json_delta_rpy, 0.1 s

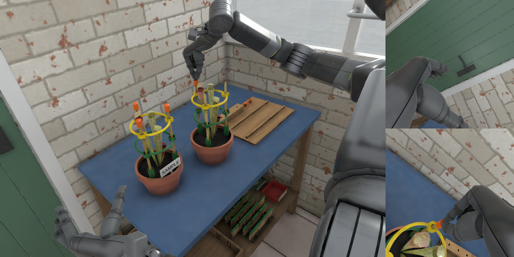R 585 -226 329, 0 0 -100, 99 -10 0, 0, tips 15 39 124, 17 51 126, 6 44 74, -10 40 66, -22 39 59. L 448 306 304, 81 -57 8, -58 -81 10, 96, tips 15 12 123, 21 -106 124, 4 -106 125, -13 -107 122, -28 -104 102. Base. Camera 73 434 679, 53 -63 -56, -80 -59 -9

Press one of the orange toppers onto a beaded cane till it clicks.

{"right": {"position": {"x": 0.0, "y": -0.6, "z": -2.9}, "little": {"little_x": 1.0, "little_y": 0.0, "little_z": -1.2}}}
